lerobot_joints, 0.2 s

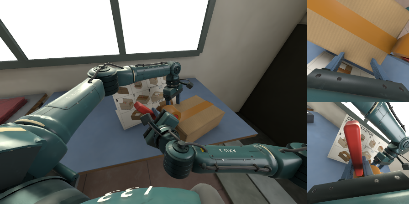R joints 70 8 -94 123 -3 -76 33, 386 156 220, 74 62 -26, 59 -39 71, 25. L joints 88 19 -93 57 100 -83 -73, 583 110 123, -7 -16 -98, -94 34 1, 80. Torso joints 336. Base. Head 23 39. Camera 107 33 526, 72 30 -63, 39 -92 0
{"right_j1.pos": 69.8, "right_j2.pos": 8.4, "right_j3.pos": -93.7, "right_j4.pos": 123.0, "right_j5.pos": -3.2, "right_j6.pos": -76.1, "right_j7.pos": 33.2, "right_grip.pos": 22, "left_j1.pos": 87.9, "left_j2.pos": 19.0, "left_j3.pos": -93.3, "left_j4.pos": 56.6, "left_j5.pos": 100.5, "left_j6.pos": -83.0, "left_j7.pos": -73.0, "left_grip.pos": 72, "t1.pos": 336.3, "forward.pos": 0.0, "left.pos": 0.0, "turn_left.pos": 0.0, "pan.pos": 22.8, "tilt.pos": 38.9}

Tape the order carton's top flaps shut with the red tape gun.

{"right_j1.pos": 70.4, "right_j2.pos": 10.6, "right_j3.pos": -90.3, "right_j4.pos": 123.2, "right_j5.pos": 1.0, "right_j6.pos": -74.3, "right_j7.pos": 33.4, "right_grip.pos": 0, "left_j1.pos": 87.2, "left_j2.pos": 18.9, "left_j3.pos": -93.5, "left_j4.pos": 56.4, "left_j5.pos": 100.2, "left_j6.pos": -82.3, "left_j7.pos": -72.9, "left_grip.pos": 72, "t1.pos": 335.9, "forward.pos": 0.1, "left.pos": -0.1, "turn_left.pos": 0.0, "pan.pos": 22.6, "tilt.pos": 38.9}
